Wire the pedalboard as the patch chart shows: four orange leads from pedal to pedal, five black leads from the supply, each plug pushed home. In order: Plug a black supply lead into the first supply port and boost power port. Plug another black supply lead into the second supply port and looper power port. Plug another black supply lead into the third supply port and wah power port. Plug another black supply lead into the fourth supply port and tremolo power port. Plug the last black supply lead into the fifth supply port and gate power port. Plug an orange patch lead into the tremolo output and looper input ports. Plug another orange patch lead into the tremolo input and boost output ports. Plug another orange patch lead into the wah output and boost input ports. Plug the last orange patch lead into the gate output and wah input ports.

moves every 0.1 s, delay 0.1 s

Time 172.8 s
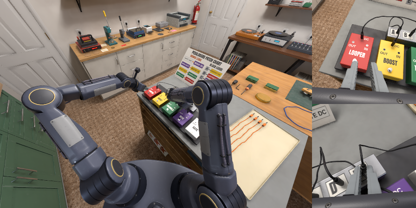C550 R568652374569570519526500404010e544556308 L483628398545570555577500436022e404567310

hold
hold
R501499498500500500512
hold
hold
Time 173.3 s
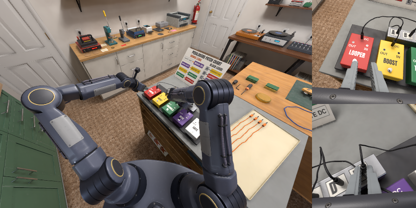C550 R568652374569570519527500404010e544556308 L483627398545570555577500436022e404567310

hold
hold
hold
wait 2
R499491499
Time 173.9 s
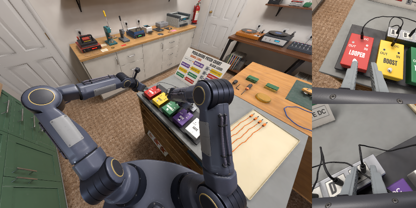C550 R568652374569570519526500404022e544556308 L483627398545570555577500436022e404567310

R496482498
R491471496
R485464495
R478458493
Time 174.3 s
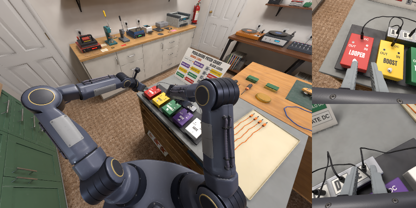C550 R564641373569570519526500404022e545551303 L483627398545570555577500436022e404567310

R473456491499501501500
R477459485498500504500
R488466479496499508500
R505482475495498512500
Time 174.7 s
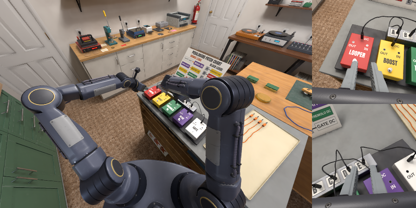C550 R555625367564575517527499404022e547544294 L483627398545570555577500436022e404567310

R519496474493498516500
R527505474492497518500
R528506474493497518500
R527506473493498517500
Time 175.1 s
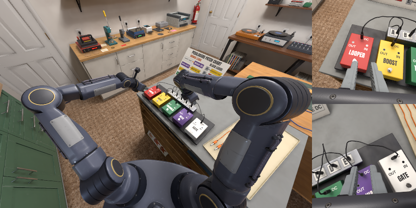C550 R564625357544589512532497405022e563538283 L483627398545570555577500436022e404567310

R526505473492498517500
R526505473492497518500
R526505473493497518500
R526504473493497518500
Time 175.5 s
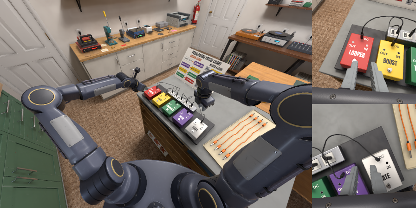C550 R575627346519598503536495407022e575536274 L483627398545570555577500436022e404567310

R526503473492497518500
R526503473492497517500 L500499499
R526503473493497517500
R526503473493497517500
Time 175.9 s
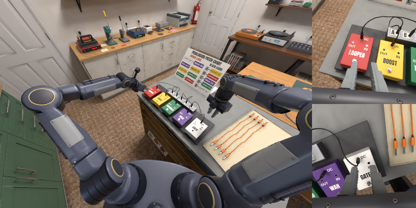C550 R585629335494600493542496409022e583537268 L483627398545570555577500436022e404567310

R526502473492498518500
R525503473492497517500
R525504474493497517500
R523509475493497517500
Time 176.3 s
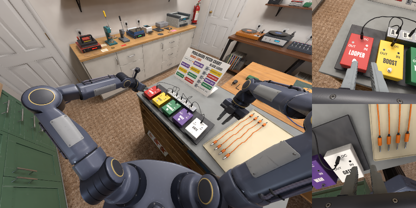C550 R596630324470593482546498411022e589540269 L483627398545570555577500436022e404567310

R522516477492498517500
R517527480491498517500e527526524
R512537484492498516500
R507544489493499514500
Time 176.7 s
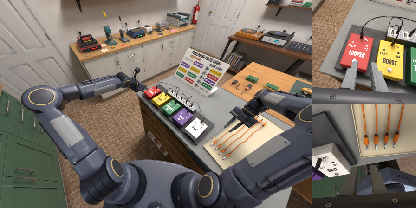C550 R604641316448580470549499413022e599550278 L482627398545570555577500436022e404567310

R502544494494500511500
R499535497496500507500
R499524498497500504500
R499511499
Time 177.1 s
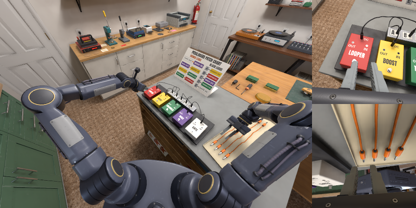C550 R604656314439571465549500413022e606562286 L482627398545570555577500436022e403567310

hold
R499499499501500500500
R499499499
hold
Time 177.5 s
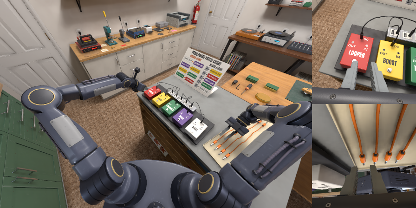C550 R604657314438571465549500413022e607563287 L482627398545570555577500436022e404567310

hold
hold
hold
R499499499
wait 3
R496501497
R491504495
R486508492
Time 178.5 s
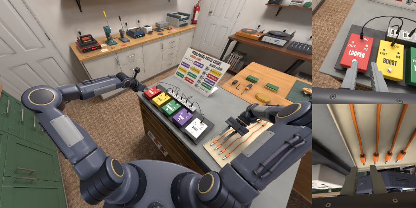C550 R603658314439571465549500413022e606562287 L482627398545570555577500436022e404567310

R483511489
R485514490
R490515493
R494514496
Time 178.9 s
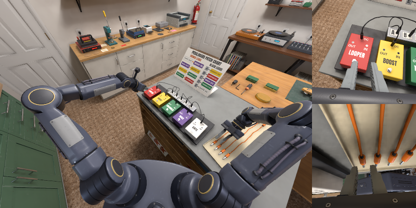C550 R597663310439571465549500413022e606562287 L482627398545570555577500436022e404567310

R498511497
R500506499
R500502499
hold
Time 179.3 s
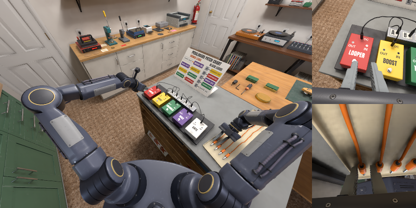C550 R596667310438571465549500413022e607564288 L482627398545570555577500436022e404567310

R499499499500500500478
hold
hold
hold
hold
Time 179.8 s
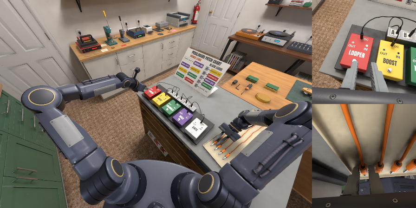C550 R596667310438571465549500413013e607564288 L482627398545570555577500436022e404567310

hold
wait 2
R501490500500500499500
R503478501501500498500
R511465505505499493500
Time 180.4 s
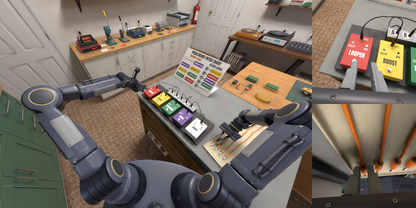C550 R597663310439572465549500413013e605561286 L482627398545571555577500436022e403567310

R519457510509498488500
R527453514511498484500
R530455516512498482500
R533456518513498481500
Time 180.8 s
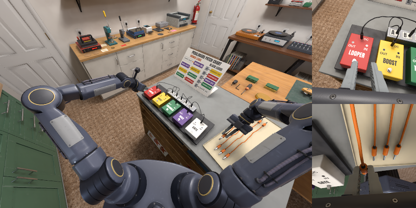C550 R607645316457587476552502414013e598548276 L482627398545570555577500436022e404567310

R533457518514498481500
R534456518514498481500
R535458518513498481500
R537460520513498481500
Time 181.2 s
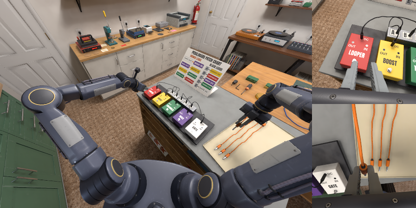C550 R622626324484598493555503416013e592541266 L483627398545570555577500436022e404567310

R538462522514498481500
R540463522514498481500
R542463523514498480500
R543466524514498480500
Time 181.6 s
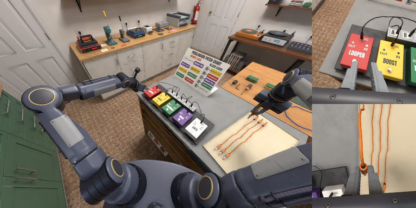C550 R639611333511599513558504419013e589538262 L482627398545570555577500436022e404567310

R545468525514498480500
R547469526514498481500
R548470526514498481500
R547472525513498481500
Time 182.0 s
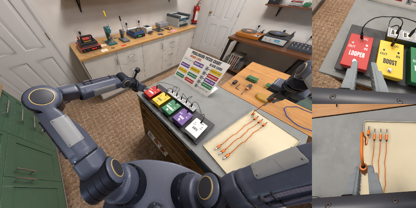C550 R658598344537588532562503421013e590539263 L482627398545570555577500436022e404567310

R546473524513498481500 L501499498500500500540
R542474522512498482500 L506500494500500500540
R537476520511499485500 L514500488500501500540
R530477516508499490500 L524500479500502500540e510491501
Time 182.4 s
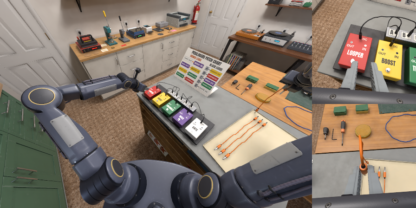C550 R676587354555570546564500423013e593542267 L485628396546571554577500436035e405565310

R526477513505499494500 L533501472500502500540e516486500
R520478510502500497500 L538501468500502500500e521482500
R516480508 L540501466500503500500
R511484506 L539501467500503500500
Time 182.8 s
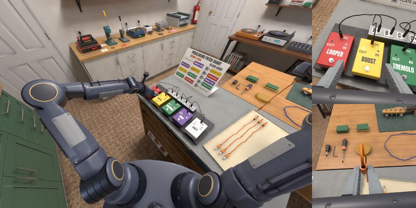C550 R685578359559565549564499423013e597546273 L500628384547571553574500433075e413558310

R506487504 L539502466500503500500
R499490499500500500500 L539502467500503500500e525490505
R492490495499500501500 L539501466500503500500e524494508
R485490492498500502500 L538502467
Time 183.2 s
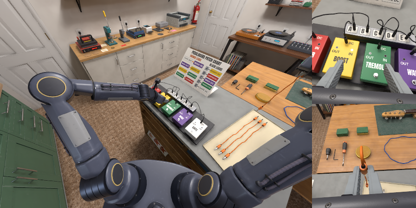C550 R686574359558565548564499423013e597548275 L517629370549571551571501430075e424553311

R480490490497500503500 L539501467500502500500
R476490488496500505500 L539502467500503500500
R471490486496500506500 L539502467500503500500
R466493483495500506500 L539502467500503500500
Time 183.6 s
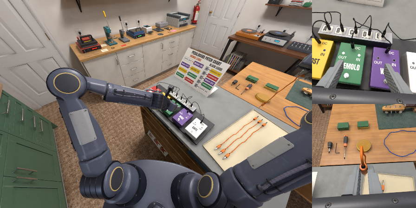C550 R676570355554571545564500423013e593543271 L534630356551571549569501428075e436552315

R461495480494500507500 L539501466500503500500
R457496478493500508500 L538501467
R452496476492500509500 L539501466500502499500e535507510
R446497474491500510500 L540501466500503499500
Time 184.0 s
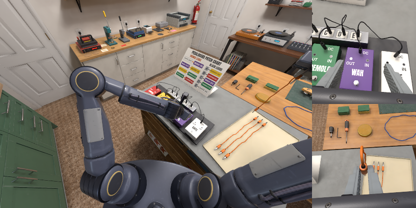C550 R659569347546580538564499423013e587538262 L551631343552571548567501426075e450554319

R442496472491500511500 L539501467500503500500
R441496471490500512500 L539501467500503500500
R441496470490500512500 L539501467500503500500
R444496472491500511500 L540503468500503500500
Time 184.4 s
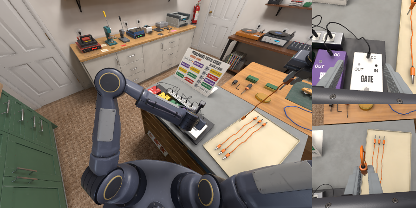C550 R635568335532591527564500423013e583534252 L568632329554571545563501423075e467556320

R448496475492500510500 L540505470500502499500
R454497478492500509500 L541510475500502499500
R458498480493500508500 L543515480500502500500e544521497
R463498482494500507500 L541520488500502500500
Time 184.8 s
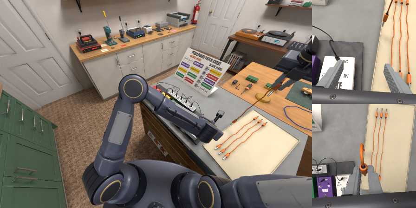C550 R616567326521596517564500423013e581534245 L586636319555571543561501421075e486562318

R468499485495500506500 L537522494
R472499487495500505500 L528520499
R477499489496500505500 L518515501
R483498492 L508507501
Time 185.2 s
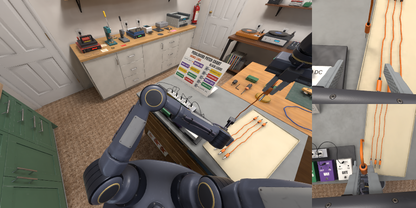C550 R605567321513599510564499423013e581533243 L598645317556571543561501420075e498571316

R488499494498500502500
R492499496
hold
hold
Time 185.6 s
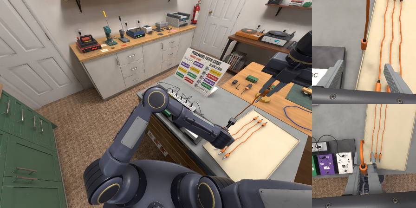C550 R602567320511599508564499423013e581534242 L599646317556571543560500420075e499571316

hold
hold
hold
R498499498 L497499500
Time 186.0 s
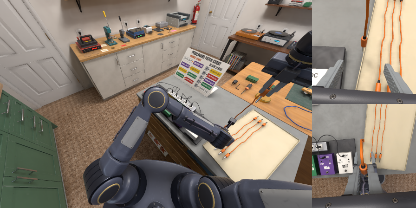C550 R602567320511599508564499423013e581534242 L599646317556571543560500420075e499571316

hold
hold
hold
hold
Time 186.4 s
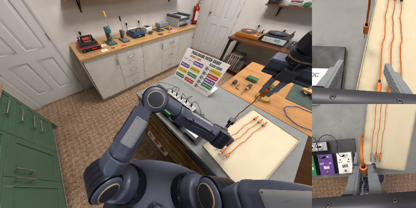C550 R602567319511599508564499423013e581534242 L598646318556571543560500420075e498571316

hold
L498499499
hold
hold
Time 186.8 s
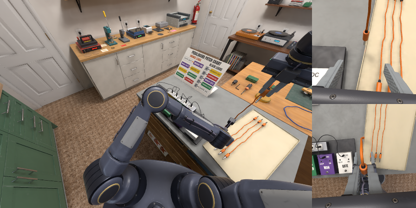C550 R602567320511599508564499423013e581534242 L598646318556571543560500420075e498571316

hold
hold
hold
hold
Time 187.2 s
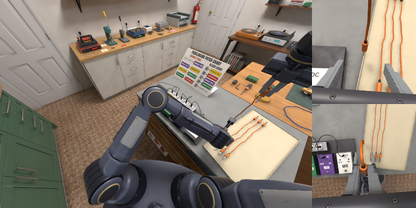C550 R602567320511599508564499423013e581534242 L598646318556571543560500420075e498571316

L502499501
L505499504
L506500505
L505499504
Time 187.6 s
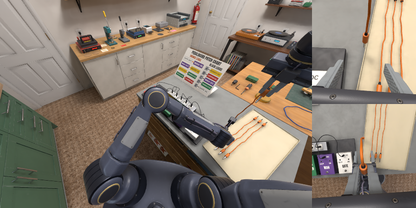C550 R602567320511599508564499423013e581534242 L600646319556571543561500420075e499572316

L503499501
L501499500
hold
hold
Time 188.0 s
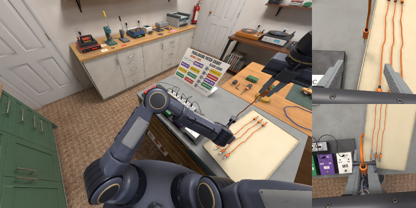C550 R602567320511599508564499423013e581534242 L601646320556571543560500420075e500573316

hold
hold
hold
hold
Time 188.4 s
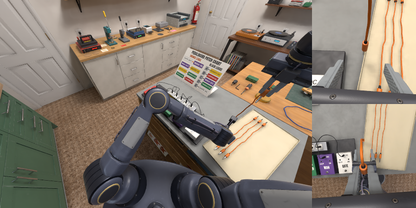C550 R602567319511599508564499423013e581534242 L601646320556571543560500420075e500573316

hold
hold
L501503501500500500466
L505508504
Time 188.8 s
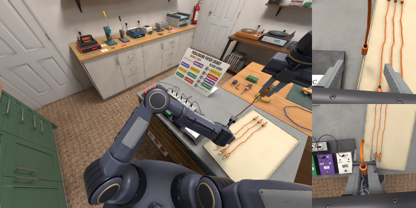C550 R602567320511599508564499423013e581534242 L602646320556571543560500420075e500573316

L512509509
L517506514
L515502513
L511500509
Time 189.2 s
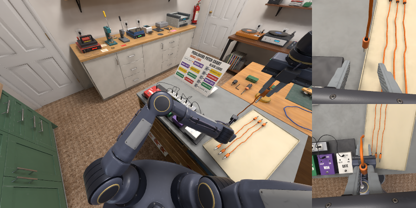C550 R602567320511599508564499423013e581534242 L608649325556571543560500420040e504578316

L505498504
L501499500
hold
L499499499500500500460
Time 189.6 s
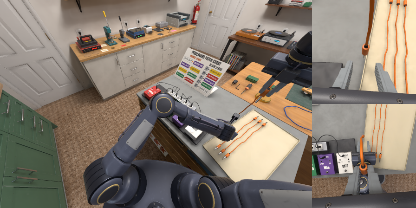C550 R602567319511599508564499423013e581534242 L610649326556571543560500420041e505579316

hold
hold
hold
hold
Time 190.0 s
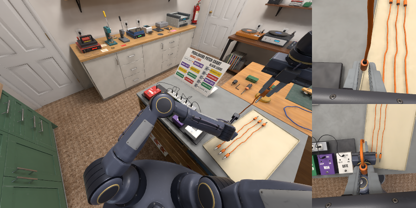C550 R602567319511599508564499423013e581534242 L610649326556571543560500420013e505579316

hold
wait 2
R495500503501500499500 L493494496
R491501508502499499500 L486487492e489490504
R486502512503498498500 L476477488
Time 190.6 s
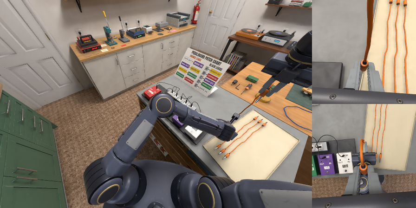C550 R601567321512599509564499424013e580533242 L608648326556571543560500420013e503577317

R484504515504498497500 L467470486
R481505518504498496500 L460466488
R479505522505498496500 L455469496500499500500
R477507525505497496500 L452477511500497500500e456477507
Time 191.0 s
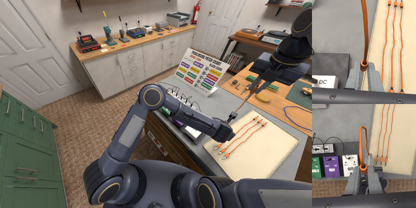C550 R594569328516598515567500426013e581533245 L594636321556571543560500420013e489564318

R476507526506497496500 L453485525500497500500e455485510
R475507526506497495500 L455492534501497500500e456490510
R475506526506497495500 L456494537501496500500
R475507525505497495500 L457496538500496499500
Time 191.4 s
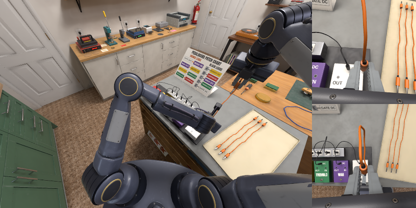C550 R585572339521595523570501428013e580533251 L575630332555570546564501423013e470559321

R475508525505497496500 L457495538500496499500
R475508526506497495500 L456496539501497499500
R476508526506497495500 L457496538501497500500
R476509526506497495500 L457496538501496500500e461499498
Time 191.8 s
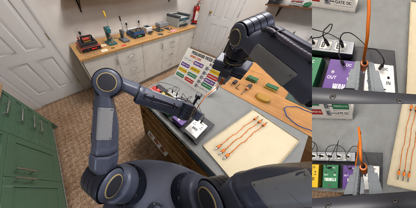C550 R575576351527591531573502431013e578533258 L558629349553569549567500426013e453556322

R476509525506497496500 L457495538501496499500
R476510525506497496500 L457495538501496499500
R476510525505497495500 L457495538501496499500
R476511526505497495500 L457496538501496500500
